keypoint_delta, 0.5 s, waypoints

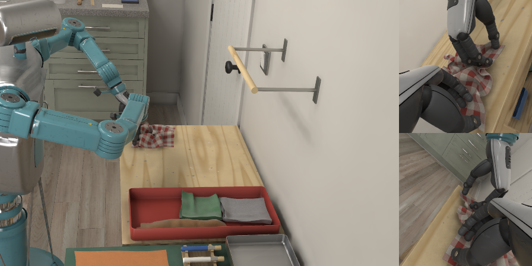R -168 1001 1837, 1 100 0, -4 0 100, 24, tips 15 28 124, 21 66 125, 4 66 125. L -199 1002 1952, 0 100 0, -94 0 34, 25, tips 15 -27 124, 21 -67 125, 4 -67 125. Base. Camera 1019, 3 46 89, 100 -8 0

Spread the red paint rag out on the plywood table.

R500504500500500496500500505t500500500i500499500m500500500 L500503500496500501505500498t500500500i500499500m500500500 B500500500
